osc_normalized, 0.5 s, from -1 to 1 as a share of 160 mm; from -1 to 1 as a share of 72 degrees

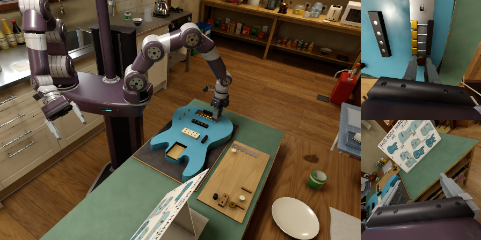R 377 44 1089, 48 72 -49, 64 -68 -37, 94. L -81 582 935, 0 0 -100, -87 49 0, 23. Base. Camera 965 549 1684, -78 -12 -61, -20 98 6

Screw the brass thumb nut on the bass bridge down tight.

[0.000, 0.000, 0.000, 0.000, 0.000, 0.000, -1.00, 0.000, 0.000, 0.002, 0.005, -0.001, -0.641, 0.31, 0.000, 0.000, 0.000]
